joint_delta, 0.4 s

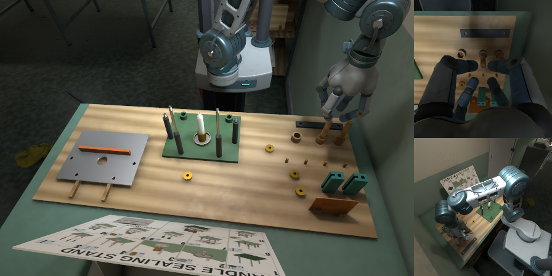R joints -2 -55 14 97 1 69 15, 432 323 1001, 0 0 -100, 75 66 0, 34, tips 0 -26 157, 26 0 157, 0 26 158, -26 0 157. Torso joints 573. Base. Camera 927 31 1500, -61 -9 -78, -7 100 -6

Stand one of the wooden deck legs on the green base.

R508490523541498436504501t500501500i499500500m500500500r499500500 B500500500
